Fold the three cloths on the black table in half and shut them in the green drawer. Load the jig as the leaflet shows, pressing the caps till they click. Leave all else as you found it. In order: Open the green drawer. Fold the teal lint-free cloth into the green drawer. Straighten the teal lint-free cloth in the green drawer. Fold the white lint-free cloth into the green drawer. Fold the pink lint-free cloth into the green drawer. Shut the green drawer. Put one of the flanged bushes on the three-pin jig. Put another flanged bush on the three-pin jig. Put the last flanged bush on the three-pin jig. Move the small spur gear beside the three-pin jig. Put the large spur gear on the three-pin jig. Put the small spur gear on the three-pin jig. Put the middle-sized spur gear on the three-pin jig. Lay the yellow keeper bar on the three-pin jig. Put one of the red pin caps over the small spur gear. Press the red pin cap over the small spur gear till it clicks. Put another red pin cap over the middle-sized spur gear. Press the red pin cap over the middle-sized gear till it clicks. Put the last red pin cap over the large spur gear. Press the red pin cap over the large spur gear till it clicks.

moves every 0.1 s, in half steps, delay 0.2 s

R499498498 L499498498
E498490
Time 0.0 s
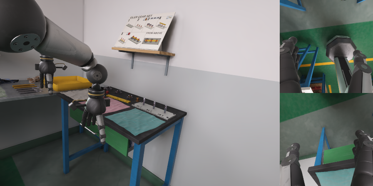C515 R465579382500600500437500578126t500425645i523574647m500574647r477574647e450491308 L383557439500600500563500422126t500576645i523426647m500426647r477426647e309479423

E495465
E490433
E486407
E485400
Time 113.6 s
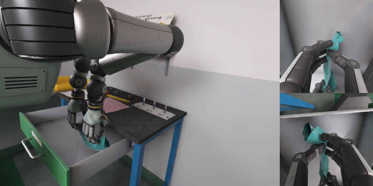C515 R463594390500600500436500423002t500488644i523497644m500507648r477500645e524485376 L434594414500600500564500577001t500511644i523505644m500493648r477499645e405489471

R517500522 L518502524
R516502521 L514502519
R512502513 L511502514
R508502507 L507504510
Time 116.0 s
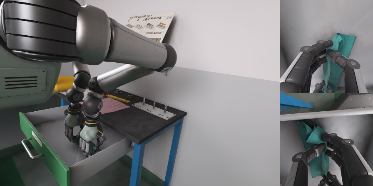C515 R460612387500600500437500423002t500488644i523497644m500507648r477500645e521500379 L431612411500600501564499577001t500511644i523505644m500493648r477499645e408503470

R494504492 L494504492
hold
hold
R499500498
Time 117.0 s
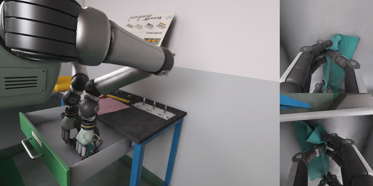C515 R458614384500600500437500423002t500488644i523500645m500508647r477502646e519502380 L429614409500600501564500577001t500511644i523502645m500492647r477497645e408506469

Ri500519500r500518500 Lt500517500r500483500
Rt500492500i500512500 Lt500509500i500491500
Rm500504500
Lt500501500
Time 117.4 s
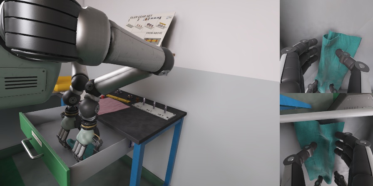C515 R458614384500600500437500423046t500467645i523529647m500530646r477528647e520502380 L429614409500600501564500577045t500533645i523470647m500470647r477471647e408506469

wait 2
R498498497 L498498497
hold
R498498497 L498498497
R498498497 L498498497
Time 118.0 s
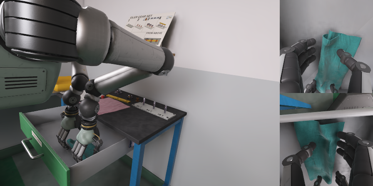C515 R458614384500600500436500423049t500466645i523533647m500533646r477532647e520502380 L429614408500600501564499577050t500534645i523468647m500467647r477467647e408506469

R496498495 L498496497
L498496494
R498498497
R498496497 L498498497
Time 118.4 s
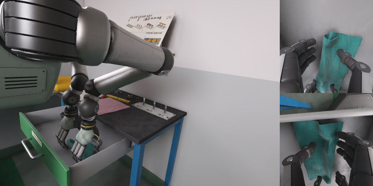C515 R457613384500600500436500423049t500466645i523533647m500533646r477532647e519502380 L428613408500600501564499577050t500534645i523467647m500467647r477467647e409506469

R498496497 L498498497
R498498497 L498498497
R496498495 L498498497
L496498495
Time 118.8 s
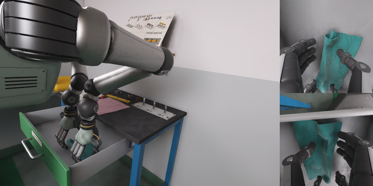C515 R457613383500600500437500423049t500466645i523533647m500533646r477532647e519502380 L428613408500600501564499577050t500534645i523467647m500467647r477467647e409506468

R498498497
R498498497 L498496497
R498496497 L498496497
hold
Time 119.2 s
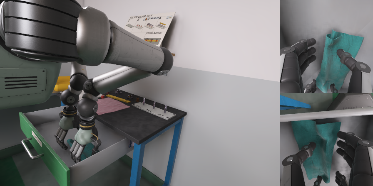C515 R456613383500600500437500423049t500466645i523533647m500533646r477532647e519502380 L427613407500600501564499577050t500534645i523467647m500467647r477467647e409506468

R499498498
L498498497
hold
hold
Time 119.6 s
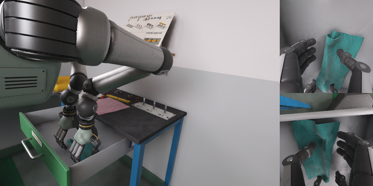C515 R456612383500600500436500423049t500466645i523533647m500533646r477532647e519502380 L427613407500600501564500577050t500534645i523467647m500467647r477467647e409506468

hold
R505500496 L499500506
R512498493 L500500513
R517498490 L500500520
R520500490 L500500523
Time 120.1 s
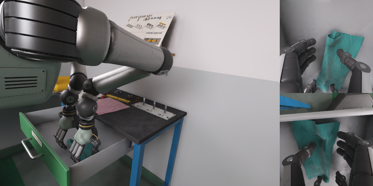C515 R456612382500600500437500423049t500466645i523533647m500533646r477532647e519502380 L427613407500600501564500577050t500534645i523467647m500467647r477467647e409506468

R514502492501500502500 L500500517
R506502495 L499504508498500501500
R503506498 L498508501
R502508499 L499510498
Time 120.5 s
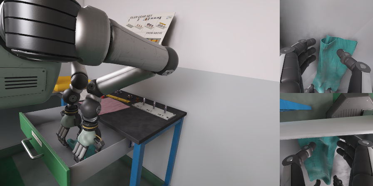C515 R460613381500600500436500423049t500466645i523533647m500533646r477532647e523502377 L427613412500600501564500577050t500534645i523467647m500467647r477467647e405505471

R499506498
hold
hold
hold
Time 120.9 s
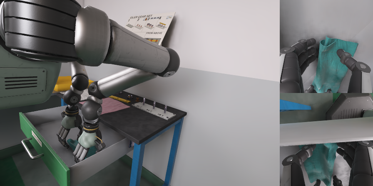C515 R461614381500600500437500423049t500466645i523533647m500533646r477532647e523503376 L427615412499600500564501577050t500534645i523467647m500467647r477467647e404506471

hold
hold
hold
R497498500
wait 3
Rt500504500i500497500m500497500r500496500 Lt500496500i500504500m500504500r500504500
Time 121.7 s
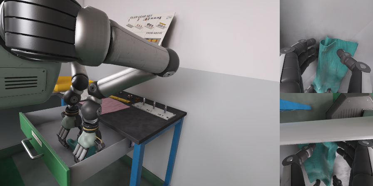C515 R460614381500600500437500423049t500466645i523533647m500533646r477532647e523503376 L427615412500600500564500577050t500534645i523467647m500467647r477467647e404506471

Rt500505500i500495500m500496500r500495500 Lt500495500i500505500m500505500r500505500
Rt500505500m500495500r500495500 Lt500495500i500505500m500506500r500505500
Rt500505500i500495500m500496500r500495500 Lt500495500i500505500m500506500r500505500
Rt500505500i500495500m500496500r500495500 Lt500495500i500505500m500506500r500505500
Rt500505500i500495500m500496500r500495500 Lt500495500i500505500m500506500r500505500
Rt500505500i500495500m500496500r500495500 Lt500495500i500505500m500506500r500505500
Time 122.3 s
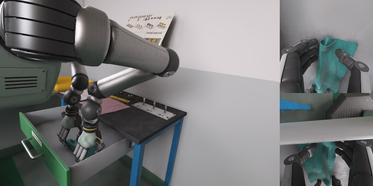C515 R460614381500600500437500423041t500470645i523528647m500528646r477527647e523503376 L427615412500600500564500577040t500530645i523473647m500473647r477472647e404506471

Rt500505500i500495500m500496500r500495500 Lt500495500i500505500m500506500r500505500
Rt500505500i500495500m500496500r500495500 Lt500495500i500505500m500506500r500505500
Rt500505500i500495500m500496500r500495500 Lt500495500i500505500m500506500r500505500
Rt500505500i500495500m500496500r500495500 Lt500495500i500505500m500506500r500505500
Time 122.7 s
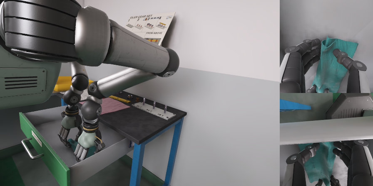C515 R460614381500600500437500423032t500475645i523523647m500524646r477522647e523503376 L427615412500600500564501577029t500525645i523478647m500479647r477477647e404506471

Rt500505500i500495500m500496500r500495500 Lt500495500i500505500m500506500r500505500
Rt500505500i500495500m500496500r500495500 Lt500495500i500505500m500506500r500505500
Rt500505500i500495500m500496500r500495500 Lt500495500i500505500m500506500r500505500
Rt500505500i500495500m500496500r500495500 Lt500495500i500505500m500506500r500505500
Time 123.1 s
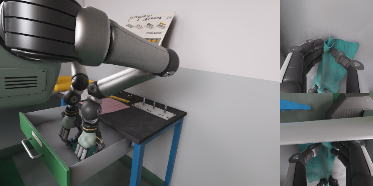C515 R460614381500600500437500423022t500480645i523518647m500520646r477517647e523503376 L427615412500600500564501577017t500520645i523483647m500485647r477483647e404506471

Rt500505500i500495500m500496500r500495500 Lt500495500i500505500m500506500r500506500
Rt500505500i500495500m500496500r500494500 Lt500495500i500505500m500506500r500506500
Rt500505500i500495500m500496500r500494500 Lt500495500i500505500m500507499r500506500
Rt500505500i500495500m500496500r500494500 Lt500494500i500506500r500506500
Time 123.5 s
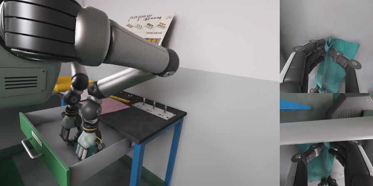C515 R460614381500600500437500423011t500486645i523511647m500515646r477511647e523503376 L427615412500600500564500577004t500514645i523489647m500492647r477489647e404506471

Rt500505500i500495500m500495500r500494500 Li500506500r500506500
Rt500505500i500495500m500495500r500494500 Lt500498499i500506499m500504498r500506499
Rt500505500i500494500m500495500 Lt500494498i500502499m500507498r500502499
Rt500506500m500495500 Lt500489495i500503498m500510496r500504498
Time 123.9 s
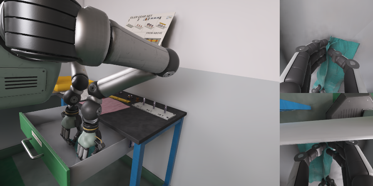C515 R460614381500600500437500423002t500491645i523506647m500511646r477504647e523503376 L427615412500600500564500577001t500512646i523495647m500494649r477496647e404506471

Rt500506499m500494499 Lt500484493i500505497m500512495r500505497
Rt500503499m500493499r500499499 Lt500483492m500513494r500506497
Rt500507497i500497499m500495498r500498499
Rt500512495i500495498m500492497r500495498
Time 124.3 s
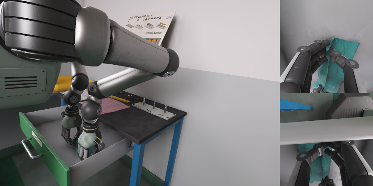C515 R460614381500600500437500423000t500493647i523501647m500510648r477501647e523503376 L427615412500600500564500577000t500511646i523499645m500493649r477499646e404506471

Rt500517492i500493497m500490496r500493497 Lt500485493
Rt500517491m500490495r500493496
Ri500495497
hold
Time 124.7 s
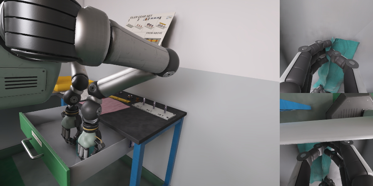C515 R460614381500600500437500423000t500494646i523498646m500510648r477499647e523503376 L427615412500600500564500577000t500510646i523502644m500492649r477501645e404506471

Rr500496498
Rm500488496
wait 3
R502494499 L498496501
R503490500 L500490500
R501484502 L501484502
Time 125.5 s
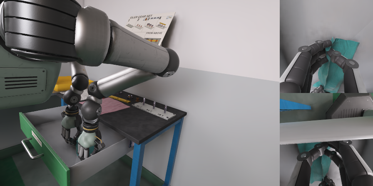C515 R460614381500600500437500423000t500495645i523493643m500511648r477498646e523503376 L427615412500600500564501577000t500510646i523502644m500492649r477501645e404506471

R501478502 L501478502
R504474502 L501474502
R505474504 L501472502502500499500
R502472503 L502472503
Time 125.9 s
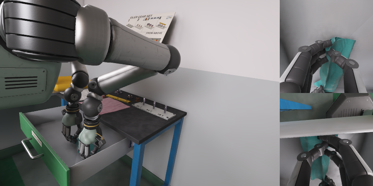C515 R461610382500600500437500423000t500495645i523493643m500511648r477498646e524500376 L428611412500600500564501577000t500510646i523503644m500492649r477501645e403503471

R502472503e501468502 L501472502
R504472505499502498500e500470503 L502470503
R504472505 L501470502
R502472503 L501472502e498474501
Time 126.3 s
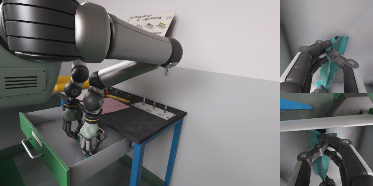C515 R462604383500600500436500423000t500496645i523493643m500511648r477498646e524495376 L428605413500600500564500577000t500510646i523503644m500492649r477501645e403499472

R504472502 L504472502e500472503
R504472502e502486496 L503472500e497474502
R504472505e505472494 L501472502
R504472505e499472496 L502472503
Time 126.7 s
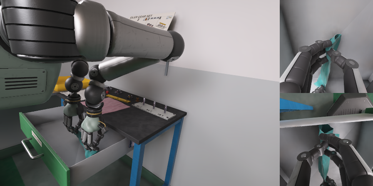C515 R463598384500600500436500423000t500496645i523493643m500511648r477498646e525489375 L429599414500600500564500577000t500510646i523503644m500492649r477501645e403493472

R504472505 L502472503
R502474503t500514493 L501474502
R502478503 L503476500
R501484502 L501482502
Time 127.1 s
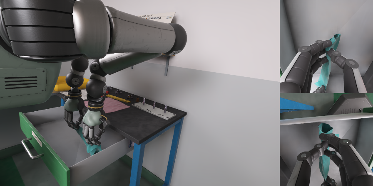C515 R464592386500600500436500423000t500496645i523493643m500511648r477497645e525484374 L430593415500600500564500577000t500510646i523503644m500492649r477501645e402488473

R500488500 L500488500
L499494498
hold
R500498500
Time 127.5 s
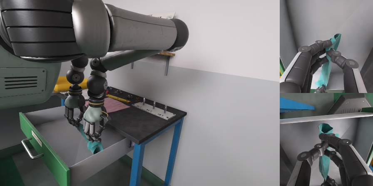C515 R464589386500600500436500423000t500496645i523493643m500511648r477497645e526481373 L430589415500600500564500577000t500510646i523503644m500492649r477501645e401485473

hold
hold
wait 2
R504500502 L504498505
R510500510 L508500511
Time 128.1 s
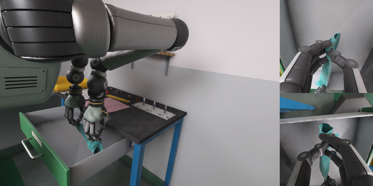C515 R464589386500600500436500423000t500496645i523493643m500511648r477497645e526481373 L430589415500600500564500577000t500510646i523503644m500492649r477501645e401485473

R514502519 L514502519
R518506524 L518504524
R519510526 L519508526
R517514522502498499500 L517514522500498500500
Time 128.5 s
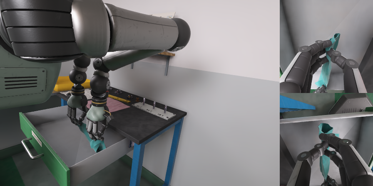C515 R466589390500600500436500423000t500496645i523493643m500511648r477497645e527481372 L433590419500600500564500577000t500510646i523503644m500492649r477501645e400484473

R513516518 L513516518
R511518512 L510518513
R508524507 L508524507
R502530503 L504530502e509518498
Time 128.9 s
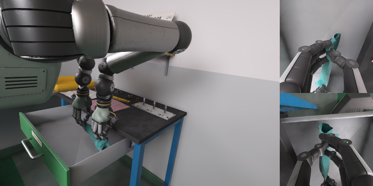C515 R470593394500600500437500423000t500496645i523493643m500511648r477497645e528483371 L436593423500600500563500577000t500510646i523503644m500492649r477501645e398486474

R500530500 L499530498
R498530497 L498530497
R492528489 L492526489
R487522482 L487520482
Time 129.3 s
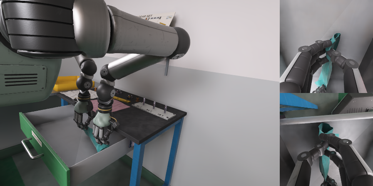C515 R471599395500600500437501423000t500496645i523493643m500511648r477496645e528487372 L437599424500600500563500577000t500510646i523503644m500492649r477502645e399490474

R482520476 L479518476
R477518472 L477518472
R477516472 L478518474
R481516474e490516510 L479518476
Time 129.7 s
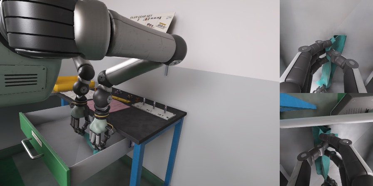C515 R468604392501600500437501423000t500496645i523493643m500511648r477496645e527492373 L434604421500600500563500578000t500510646i523503644m500492649r477502645e400495473

R481518474e493516510 L481516474
R479516476e490520510 L482514476
R479514476e490520507 L479514476e512514496
R480512473e489520508 L478514474
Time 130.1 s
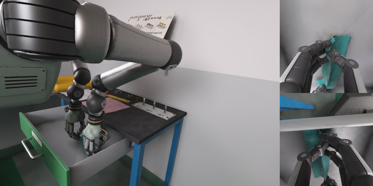C515 R463609386501600500437501423000t500496645i523493643m500511648r477496645e524497376 L429609415500600500563500578000t500510646i523503644m500492649r477502645e402500472

R480510473e492516509 L478510474
R480508473 L478506474
R480504477 L479504476
R480502477 L482504479
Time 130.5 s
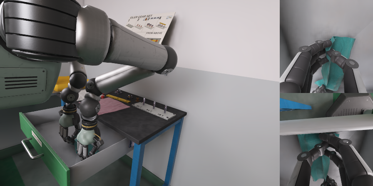C515 R459612381501600501437501423000t500496645i523493643m500512648r477496645e522501378 L425612410500600500563500578000t500510646i523503644m500492649r477502645e405504471

R487502482 L488502484
R490502487 L490500487
L494498492
hold
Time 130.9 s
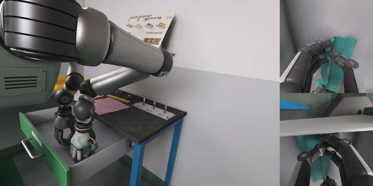C515 R455613377501600501437501423000t500496645i523493643m500512648r477496645e519504380 L422613406500600500563500578000t500510646i523503644m500492649r477502645e407507469

hold
hold
R503500500 L502502503
R505504504498502501500 L505504506
R509506508 L509506508499502498500
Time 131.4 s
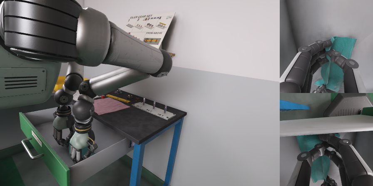C515 R455613376501600501437501423000t500496645i523493643m500512648r477496645e518504380 L421613405500600500563500578000t500510646i523503644m500492649r477502645e408507469

R511506512 L510506510
R511504514 L511506514
R511502514 L512502516
R512500513 L514500515
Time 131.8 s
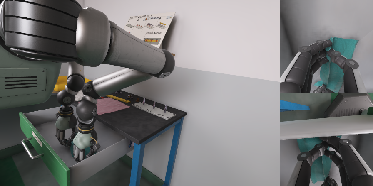C515 R457614379500600500436500423000t500496645i523493643m500512648r477496645e520504379 L423614407500600500564500577000t500510646i523503644m500492649r477502645e405508470

R512500513 L512500513
R514500515 L514500515
R514500515 L512500516
R511500512 L508500511
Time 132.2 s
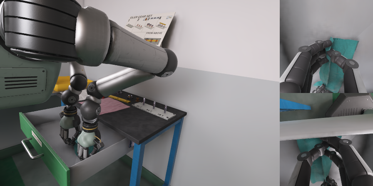C515 R460614382500600500436500423000t500496645i523493643m500512648r477496645e522503377 L426615411501600500564500577000t500510646i523503644m500492649r477502645e403506471

R506500508 L506500508
hold
hold
hold
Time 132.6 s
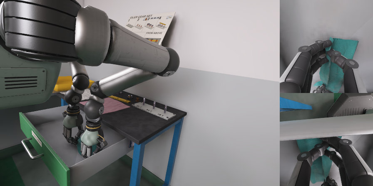C515 R462615385500600500436500423000t500496645i523493643m500512648r477496645e523502376 L428615414501600500564500577000t500510646i523503644m500492649r477502645e402505472

R500498497
Rt500513493i500501501m500488496 Lr500502499
Rt500503497i500510503m500496498r500507501 Lt500495496i500492502m500505497r500493501
Rt500484500i500524504m500510499r500520502 Lt500511499i500482503m500488499r500483502
Rt500471500i500535503m500520499r500533502 Lt500523500i500469503m500481498r500470502
Rt500471500i500527501m500521499r500527501 Lt500526500m500481498r500475501
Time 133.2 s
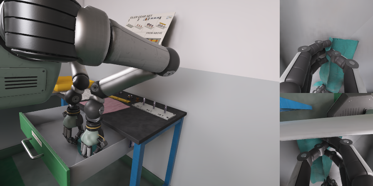C515 R462615385500600500436500423000t500496645i523495644m500512648r477497645e523502376 L428615414501600500564500577000t500510645i523502644m500492649r477501645e402505472

Ri500518500r500518500 Lt500519500i500481500m500482499r500481500
Ri500511499r500511499 Lt500509500i500489500r500489500
Rm500502500
Rr500504500 Lt500501500
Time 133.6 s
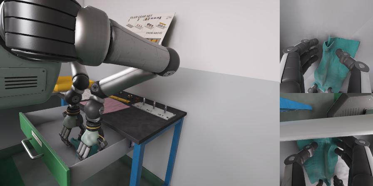C515 R462615385500600500436500423046t500469645i523528647m500532647r477528647e523502376 L428615414500600500564500577044t500533645i523472647m500471647r477472647e402505472

hold
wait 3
R499498498 L500496500
hold
hold
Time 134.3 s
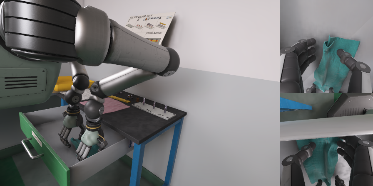C515 R462615385500600500436500423050t500465645i523533646m500533647r477533647e523502376 L428615414501600500564500577050t500535645i523467647m500467647r477467647e402505472

R500498500 L500498497
R500496500
L499498498
hold
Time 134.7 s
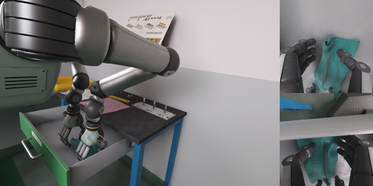C515 R462614385500600500436500423050t500465645i523533646m500533647r477533647e523502376 L428614414501600500564500577050t500535645i523467647m500467647r477467647e402505472

R499498498 L499498498
L499496498
R499498498
hold
R499498498
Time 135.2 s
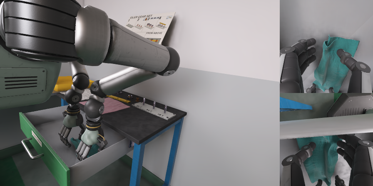C515 R462614385500600500436500423050t500465645i523533646m500533647r477533647e523502376 L428614414501600500564500577050t500535645i523467647m500467647r477467647e402505472

hold
hold
R500498497 L500498497
hold
R499498498 L499498498
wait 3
